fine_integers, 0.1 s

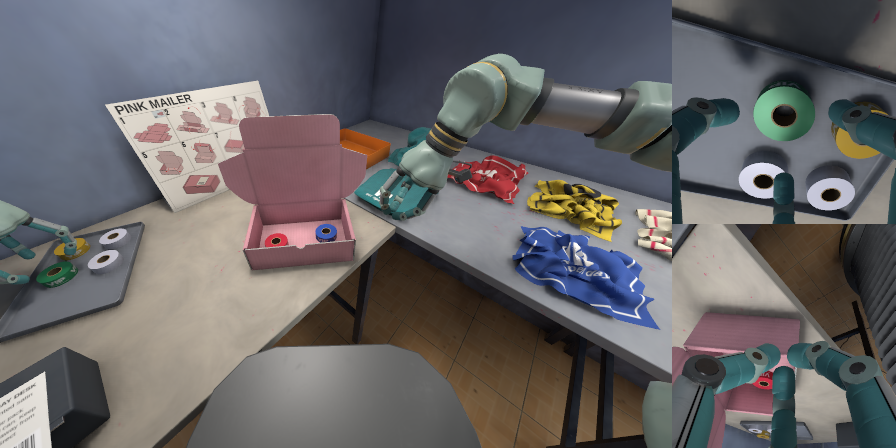R 481 -131 996, 6 35 -93, -93 37 8, 8, tips 0 -12 147, 10 6 147, -11 6 147. L 426 626 915, -1 0 -100, 38 93 0, 74, tips 0 45 146, 40 -22 146, -39 -23 146. Base. Camera 109 -1 1292, 74 -2 -67, -2 -100 0
48064,-13126,99613,-15894,23836,3849,809,0,-1202,14652,1042,576,14660,-1061,606,14654,42621,62566,91494,-6010,-30759,17,7448,0,4522,14614,3953,-2229,14610,-3903,-2263,14606,0,0,0

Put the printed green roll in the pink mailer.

48073,-13096,99620,-15896,23833,3848,820,0,-1252,14683,984,616,14690,-1078,603,14652,42662,62556,88477,-5755,-30896,7,7484,0,4545,14617,3988,-2240,14614,-3928,-2289,14609,6,-5,-1
